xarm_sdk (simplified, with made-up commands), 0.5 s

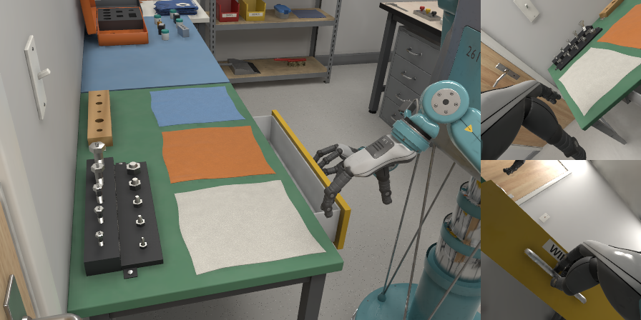R 307 -291 721, 87 1 -50, 50 1 87, 5, tips 16 38 124, 23 57 126, 3 58 125. L 436 129 942, 0 0 -100, -100 0 0, 96, tips 15 12 123, 21 -106 124, 4 -106 125. Base. Camera 815 699 1430, -23 -82 -53, -97 25 4
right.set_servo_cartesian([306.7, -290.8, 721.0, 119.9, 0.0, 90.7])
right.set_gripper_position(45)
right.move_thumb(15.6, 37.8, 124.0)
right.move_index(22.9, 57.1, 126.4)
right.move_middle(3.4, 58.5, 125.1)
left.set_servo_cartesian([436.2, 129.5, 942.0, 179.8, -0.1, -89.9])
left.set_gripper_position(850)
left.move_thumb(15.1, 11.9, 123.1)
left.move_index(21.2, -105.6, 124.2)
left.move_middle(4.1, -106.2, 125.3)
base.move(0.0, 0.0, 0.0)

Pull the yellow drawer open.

right.set_servo_cartesian([291.3, -290.0, 720.9, 119.9, 0.0, 90.8])
right.set_gripper_position(0)
right.move_thumb(19.2, 67.6, 109.8)
right.move_index(19.6, 33.6, 115.3)
right.move_middle(4.3, 47.5, 119.9)
left.set_servo_cartesian([435.9, 129.3, 942.1, 179.8, -0.1, -89.9])
base.move(0.0, -0.1, 0.0)
